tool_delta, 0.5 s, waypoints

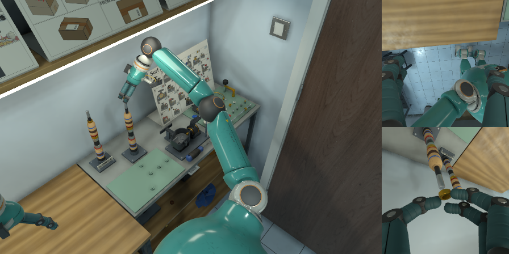R -250 728 903, -50 85 -13, -10 -20 -97, 8, tips 0 -15 130, 12 15 131, -12 5 129. L -377 662 296, 0 100 0, 77 0 64, 126, tips 0 75 145, 12 -74 147, -12 -74 147. Base. Camera 1058, 1 70 72, 100 -1 0

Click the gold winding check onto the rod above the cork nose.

R494499506499499501492t500502499i500496499m500500500 L500501500500500500500 B500500500
